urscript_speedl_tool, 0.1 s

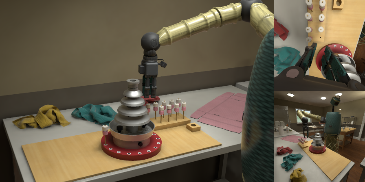R 70 522 1487, 0 100 -1, 22 -1 -98, 27. Base. Camera 715, 1 33 94, 100 -3 0

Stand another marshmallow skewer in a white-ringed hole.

speedl(in_tool([0.145, -0.010, 0.070, 0.00, 0.00, -0.54]), a=5)
rq_move(193)
set_base([0.000, 0.000, 0.00])
